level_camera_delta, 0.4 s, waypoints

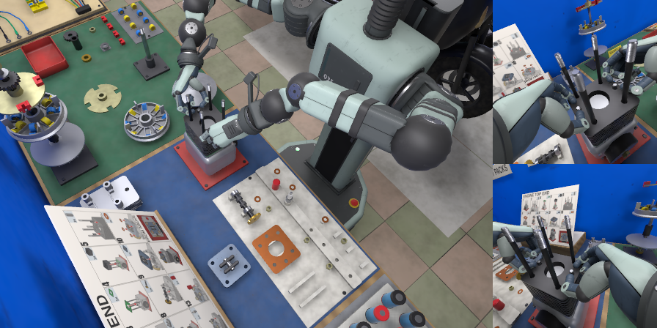R -92 712 540, 52 58 -63, -77 0 -64, 8, tips 15 25 90, 15 54 91, 6 37 61, -8 34 54. L -49 715 477, -28 87 41, 83 0 55, 9, tips 15 -24 90, 15 -54 91, 5 -36 60, -8 -33 55. Base. Camera 880, 3 88 48, 100 -4 0

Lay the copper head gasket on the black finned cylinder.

R475472534500500500501t500500500i500500500m499500502r500500501 L527473465500500500499t500499500i500500500m500500503r500500501 B500500500
